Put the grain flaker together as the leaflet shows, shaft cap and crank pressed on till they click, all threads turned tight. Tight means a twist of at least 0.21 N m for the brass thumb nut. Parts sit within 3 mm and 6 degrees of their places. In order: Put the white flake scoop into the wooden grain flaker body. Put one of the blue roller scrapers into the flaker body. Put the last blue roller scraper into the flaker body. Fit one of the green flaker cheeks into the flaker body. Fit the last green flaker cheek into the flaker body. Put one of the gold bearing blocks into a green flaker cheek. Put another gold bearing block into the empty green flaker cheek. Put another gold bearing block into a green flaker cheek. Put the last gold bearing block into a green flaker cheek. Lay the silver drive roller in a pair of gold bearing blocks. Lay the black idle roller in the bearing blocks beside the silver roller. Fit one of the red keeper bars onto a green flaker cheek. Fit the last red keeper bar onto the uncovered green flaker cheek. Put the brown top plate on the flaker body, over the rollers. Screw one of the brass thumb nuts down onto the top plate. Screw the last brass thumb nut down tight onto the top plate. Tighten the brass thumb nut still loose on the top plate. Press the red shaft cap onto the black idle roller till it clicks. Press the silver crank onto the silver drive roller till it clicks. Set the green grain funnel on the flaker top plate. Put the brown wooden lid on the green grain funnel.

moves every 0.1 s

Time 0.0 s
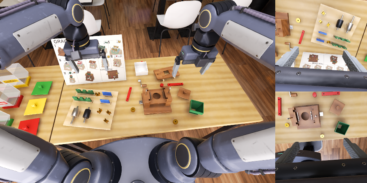C557 R550604337500600500599500511110e574534263 L450602340500600500401500489110e424533267

R500499499 L500499499
B503496495
B510487483
B519474468
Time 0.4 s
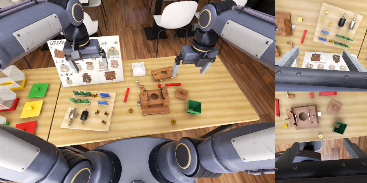C557 R550604338500600500599500511110e575534265 L450602341500600500401500489110e425533268

B527463454
B532455445
B532455444
B530457446
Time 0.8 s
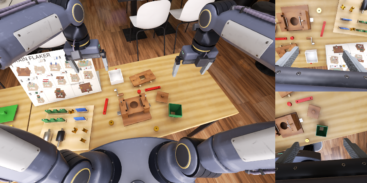C557 R550604337500600500599500511110e574534263 L450602341500600500401500489110e424533267

B524465456
B518475469
B508489486
hold
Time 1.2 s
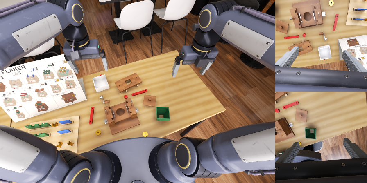C558 R549604337500600500599500511110e573534262 L449602340500600500401500489110e423533266

hold
hold
hold
hold
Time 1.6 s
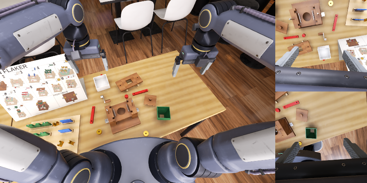C557 R550604337500600500599500511110e574534263 L450602341500600500401500489110e424533267

hold
hold
L497511508500499500460
L494523518500497500460
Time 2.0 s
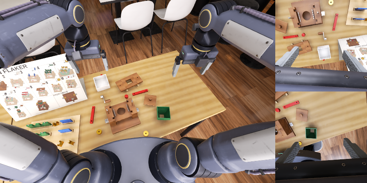C557 R550604337500600500599500511110e574534264 L449605343500600500401500488110e424533269

L491534527500496500460
L490538531500496500500
L490540532501496500460
L490539531501495500460
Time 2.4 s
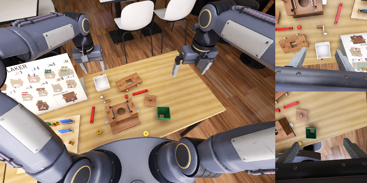C557 R550604337500600500599500511110e574534263 L446619354500600499401500483071e427537282

L490539531501495500461
L490539532501496500500
L490541532501496500500
L490540532501495500500
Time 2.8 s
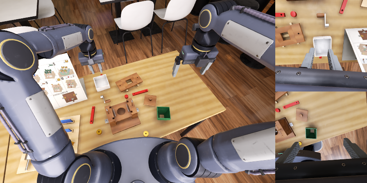C557 R550604337500600500599500511110e574534263 L441639370500600499403500475032e429546298

L490539532501495500500
L490539532501496500500
L489541532500496500500
L490539532500496500500
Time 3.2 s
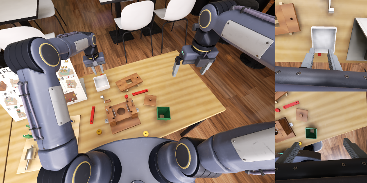C557 R550604337500600500599500511110e574534263 L437654382500600499405500470032e430560312

L490538531501495500500
L490537530501495500500
L492531525501496500500
L495523518
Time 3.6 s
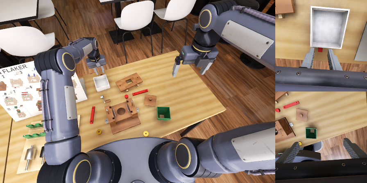C557 R550604337500600500599500511110e574534263 L433670395500600499407500463032e431577323

L497511509501499500500
hold
hold
hold
hold
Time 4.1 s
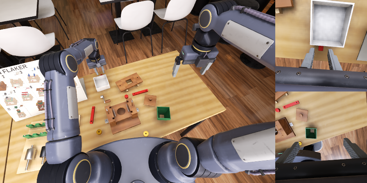C557 R550604337500600500599500511110e574534263 L432672397500600500407500463032e431581325

hold
hold
L500498498
hold
hold
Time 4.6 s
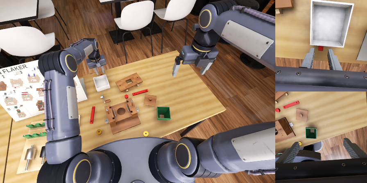C557 R550604337500600500599500511110e574534263 L432672397500600500407500463032e431580325

hold
L500511500
L500522501
L500525500
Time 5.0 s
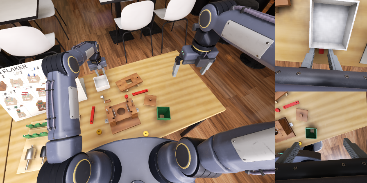C557 R550604337500600500599500511110e574534263 L433678397500600500407500463032e431583326

L500517500
L500508499
hold
L499500499
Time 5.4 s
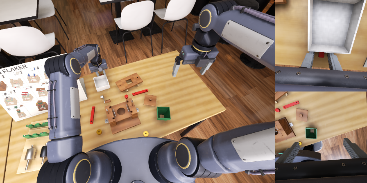C557 R550604337500600500599500511110e574534263 L433681397500600500407500463032e431586327

L499500499500500500468
hold
hold
hold
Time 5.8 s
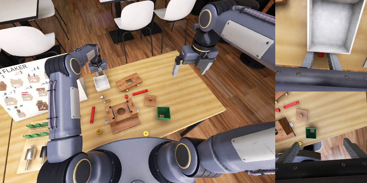C557 R550604337500600500599500511110e574534263 L432681397500600500407500463027e431586327

hold
hold
hold
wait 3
L502486496500502500500
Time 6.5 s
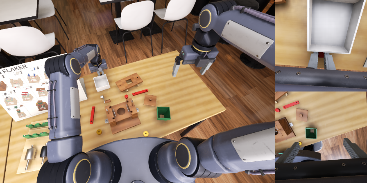C557 R550604337500600500599500511110e574534263 L432681397500600500407500463013e431586327

L504474492500505500500
L508472484500510500500
L511480477500515500500
L513485473500519500500
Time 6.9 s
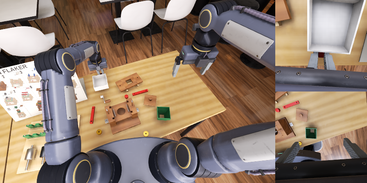C557 R550604337500600500599500511110e574534263 L435673393500600500404500473013e431575323

L512488473499520500500
L513490473499519499500
L513490473500519499500
L513491473500519500500
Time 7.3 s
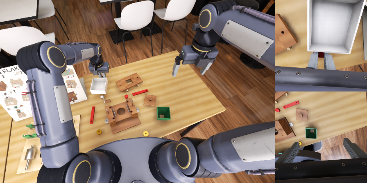C557 R550604337500600500599500511110e574534263 L441668381501600500400501504013e429565316

L513490472500519500500
L513490473499519500500
L512490474499518500500
L512491474500518500500
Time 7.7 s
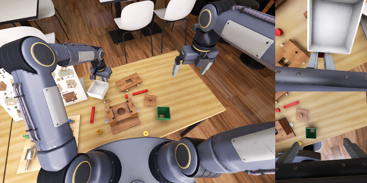C557 R550604337500600500599500511110e574534263 L446664370500600500405501531013e428557310

L511492477500516500500
L506495486500510500500
hold
hold
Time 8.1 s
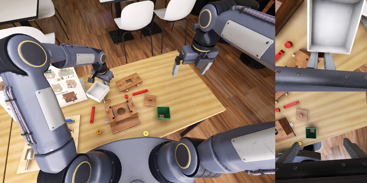C557 R550604337500600500599500511110e574534263 L449662364500600500411500546013e428554307

L500499499
B499500501
B493499510
B483497527
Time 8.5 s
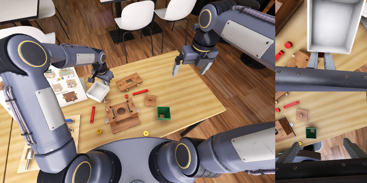C558 R550604337500600500599500511110e574534262 L449662363500600500411501546013e428554306

B471495545
B463494557
B460493560
B462493559
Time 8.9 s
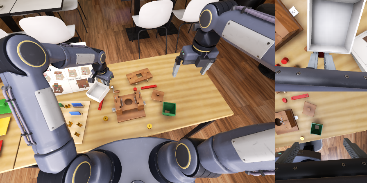C557 R550604337500600500599500511110e574534263 L449662363501600500411500545013e428554306

B469495548
L500501501 B479497534
hold
hold
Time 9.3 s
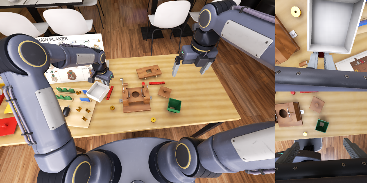C557 R550604338500600500599500511110e574534265 L449662364501600500411500545013e428554308

hold
hold
hold
hold
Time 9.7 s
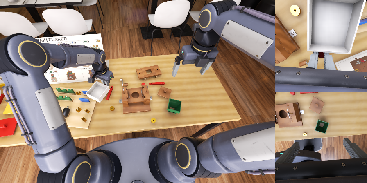C557 R550604337500600500599500511110e574534263 L449662364501600500411500545013e428554307

hold
L500499498500501500500
L501496491500507500500
L503493483500514500500
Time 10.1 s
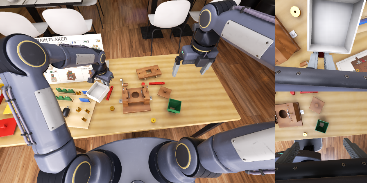C557 R550604337500600500599500511110e574534263 L450662362501600500413501549013e427553306

L503492478500518500500
L504494477500520500500
L504495477500520500500
L504495477500520500500
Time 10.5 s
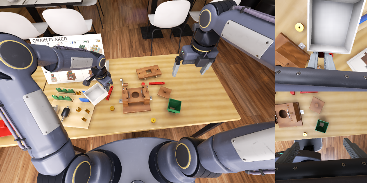C557 R550604337500600500599500511110e574534263 L451659353501600500430500571013e425549300

L503495477500520500500
L503495477500520500500
L504494477500519500500
L504494477499519500500
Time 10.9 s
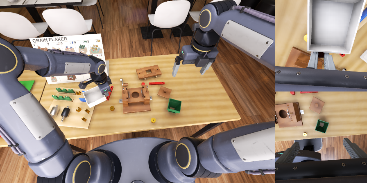C557 R550604337500600500599500511110e574534263 L453657344501600500453500588013e422546294

L505495478499520500500
L505495479500520500500
L506495479500520500500
L508494479500520500500
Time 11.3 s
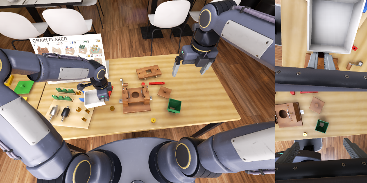C557 R550604337500600500599500511110e574534263 L455655335501600500480500598013e420543290

L509495480500520501500
L510495482500520500500
L510495483500519500500
L511495483500519500500
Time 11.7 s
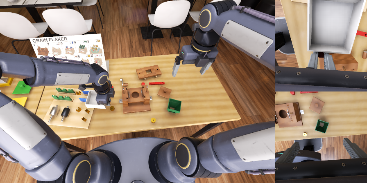C557 R550604337500600500599500511110e574534263 L459654328500600500509500600013e419542286

L512494483500520500500
L513495484500520500500
L514495485500520500500
L516495486500520500500
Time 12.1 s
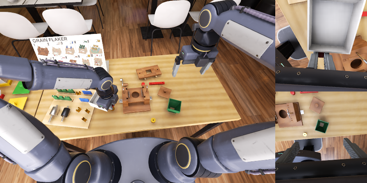C557 R550604337500600500599500511110e574534263 L465652322500600500538500593013e420540284

L516495487500520500500
L517495488500520500500
L518494489500520500500
L519494489500520500500
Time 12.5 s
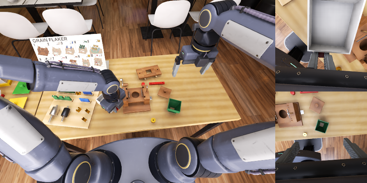C557 R550604337500600500599500511110e574534264 L472650317500600500563500578013e421540285

L519495489500519499500
L520496490500519499500
L520495491500519500500
L521495491501520500500
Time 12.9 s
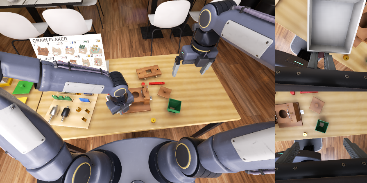C557 R550604337500600500599500511110e574534264 L480648313500600499582500557013e424541288

L520497491501520500500
L520500490500520500500
L520504490500519500500
L520510491500519500500
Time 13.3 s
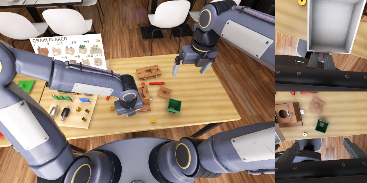C557 R550604337500600500599500511110e574534263 L489648309500600500595500530013e429542292

L518523492500517499500
L514537493500513499500
L507548495500508500500
L502551498
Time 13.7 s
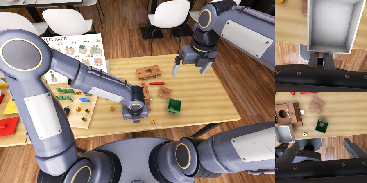C557 R550604337500600500599500511110e573534264 L495662307500600499599500511013e439549304

L500544499
L500532499
L500516499
L499505499
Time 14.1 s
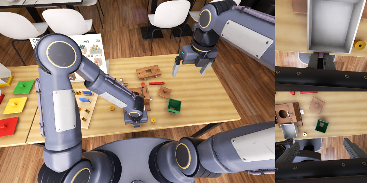C557 R550604337500600500599500511110e573534263 L495677306500600499599500511013e448556311

hold
L499499500
L500499501
L499500507501500500500
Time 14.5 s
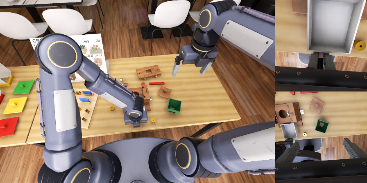C557 R550604337500600500599500511110e573534263 L495677307500600499599500511013e448556311

L497500515
L496499524
L496499530
L496499532
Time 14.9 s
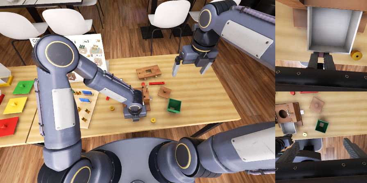C557 R550604337500600500599500511110e573534263 L494677316500600500599500511013e444559313

L496499532
L496499530
L496500526501499499500
L497501519
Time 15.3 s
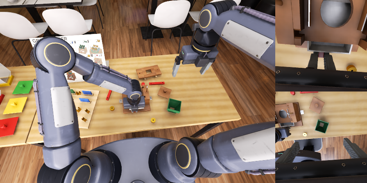C557 R550604337500600500599500511110e573534263 L492677329500600500599500511013e439562316

L498501513501500500500
L499501506
hold
hold
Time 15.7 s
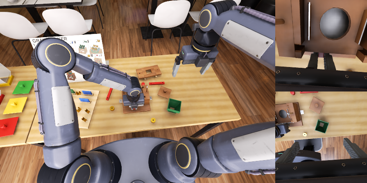C557 R550604337500600500599500511110e573534263 L492678332500600501599500511013e438564317

hold
L499499499500500500515
hold
hold
hold
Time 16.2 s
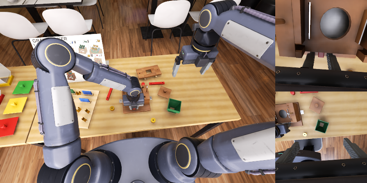C557 R550604337500600500599500511110e573534263 L492678332500600501599500511028e438564317

hold
hold
L500493499
L500480499
L500467499
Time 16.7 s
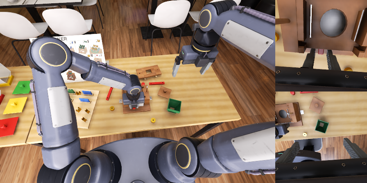C557 R550604337500600500599500511110e573534263 L492672332500600501599500511028e437562315

L500459499
L494460501500497500494
L483468505500492500500
L473482509500486500500
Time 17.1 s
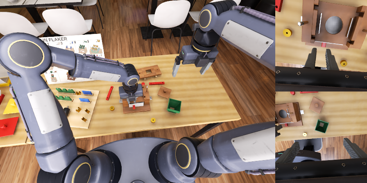C557 R550604337500600500599500511110e573534263 L488658334500600501598500519022e431554308

L468494511499483500500
L466501511499482500500
L466504511500482500500
L465504511501482500500
